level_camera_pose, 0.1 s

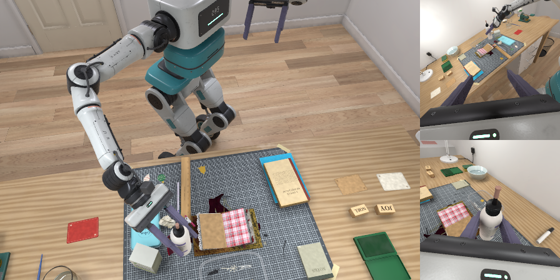R -68 782 237, 66 58 -48, -59 0 -81, 49. L 177 569 880, -23 62 -76, -92 13 38, 101. Camera 1672, 0 80 60, 100 0 0
R483695309566558452441500419049 L544642470477562424408513538101

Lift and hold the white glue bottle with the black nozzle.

R487695318566557452441500419042 L541644461477561424408512537090
